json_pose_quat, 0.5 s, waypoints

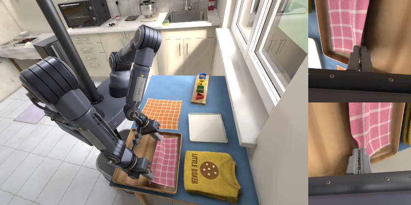R 463 -210 38, 44 14 -89, 85 27 46, 2. L 406 -25 38, 44 14 -89, -85 -26 -46, 2. Base. Camera 679 -377 716, -43 59 -68, 86 49 -12
{"right": {"position": [0.463, -0.210, 0.038], "rotation": [0.140, 0.574, 0.784, 0.190], "gripper": 0.002}, "left": {"position": [0.406, -0.025, 0.038], "rotation": [0.190, -0.782, 0.576, -0.139], "gripper": 0.002}, "base": [0.000, 0.000, 0.000]}

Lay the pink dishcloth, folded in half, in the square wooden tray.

{"right": {"position": [0.455, -0.213, 0.030], "rotation": [0.152, 0.570, 0.780, 0.210], "gripper": 0.000}, "left": {"position": [0.396, -0.028, 0.028], "rotation": [0.209, -0.777, 0.573, -0.153], "gripper": 0.005}}
